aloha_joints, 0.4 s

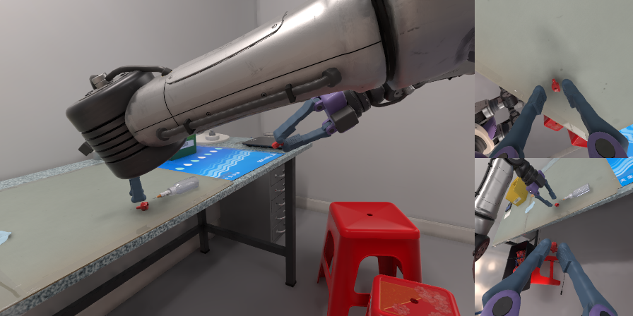R joints 87 -9 -97 92 -138 36 111, 386 296 167, 26 82 -51, 38 -57 -72, 12. L joints 54 57 -39 56 66 -95 -86, 526 597 48, 0 -4 -100, 97 25 -1, 30. Torso joints 150. Camera -107 471 272, 95 -16 -25, -18 -98 -5
[0.951, 0.995, -0.689, 0.980, 1.151, -1.663, -1.497, 0.30, 1.512, -0.151, -1.700, 1.601, -2.404, 0.626, 1.943, 0.12, 0.150]

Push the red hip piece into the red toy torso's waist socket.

[0.949, 0.990, -0.691, 0.970, 1.149, -1.656, -1.503, 0.25, 1.512, -0.151, -1.700, 1.601, -2.403, 0.626, 1.942, 0.00, 0.150]
